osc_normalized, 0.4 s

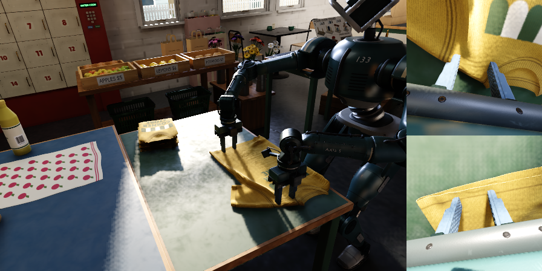R 546 -178 16, 0 0 -100, -100 0 0, 43. L 548 189 17, 0 0 -100, -100 0 0, 46. Base. Camera 1036 695 618, -35 -81 -47, -90 43 -7

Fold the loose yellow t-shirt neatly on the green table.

[-0.004, -0.001, -0.032, 0.000, -0.001, -0.014, 0.27, -0.003, 0.001, -0.035, 0.000, 0.000, 0.000, 0.27, 0.000, 0.000, 0.000]
